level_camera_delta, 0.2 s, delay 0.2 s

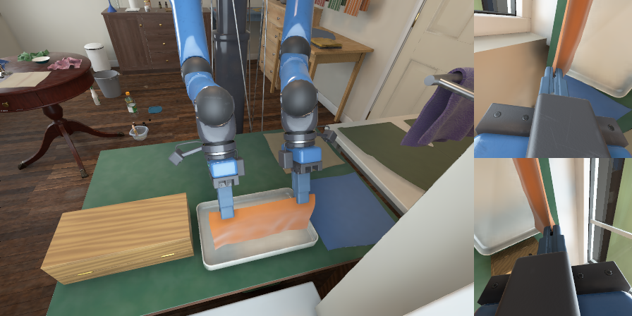R -10 402 272, 12 87 -48, 21 -50 -84, 2. L 162 403 316, 12 87 -48, -21 50 84, 3. Base. Camera 569, 2 67 74, 100 -3 0

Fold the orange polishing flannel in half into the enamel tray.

R500500500500500500498 L500500500500500500504 B500500500
